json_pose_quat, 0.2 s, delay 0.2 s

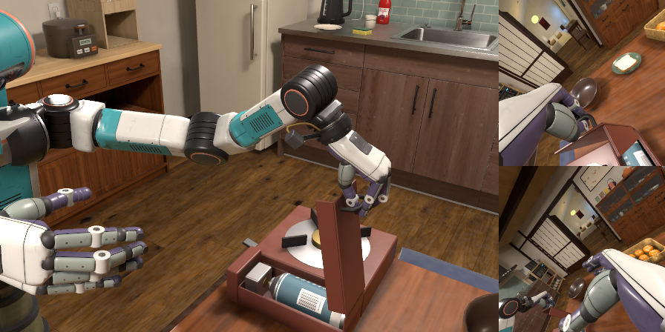R 603 -109 446, 18 97 -14, 98 -19 -4, 93, tips 15 -10 122, 21 103 119, 4 105 123, -13 105 119, -28 101 98. L 747 297 298, 0 8 -100, -99 -12 -1, 0, tips 14 -43 121, 21 -52 120, 4 -53 122, -13 -56 118, -28 -52 107. Camera 969 -371 721, -50 74 -45, 83 56 0
{"right": {"position": [0.603, -0.109, 0.446], "rotation": [0.429, -0.592, -0.470, -0.494], "gripper": 0.093, "thumb": [0.015, -0.010, 0.122], "index": [0.021, 0.103, 0.119], "middle": [0.004, 0.105, 0.123], "ring": [-0.013, 0.105, 0.119], "little": [-0.028, 0.101, 0.098]}, "left": {"position": [0.747, 0.297, 0.298], "rotation": [0.030, -0.749, 0.661, 0.024], "gripper": 0.000, "thumb": [0.014, -0.043, 0.121], "index": [0.021, -0.052, 0.120], "middle": [0.004, -0.053, 0.122], "ring": [-0.013, -0.056, 0.118], "little": [-0.028, -0.052, 0.107]}}

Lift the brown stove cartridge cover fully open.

{"right": {"position": [0.602, -0.109, 0.446], "rotation": [0.430, -0.592, -0.470, -0.494]}, "left": {"position": [0.751, 0.297, 0.298], "rotation": [0.033, -0.750, 0.660, 0.021], "thumb": [0.016, -0.050, 0.119], "index": [0.021, -0.048, 0.119], "middle": [0.004, -0.052, 0.121], "ring": [-0.013, -0.055, 0.118], "little": [-0.028, -0.051, 0.107]}}
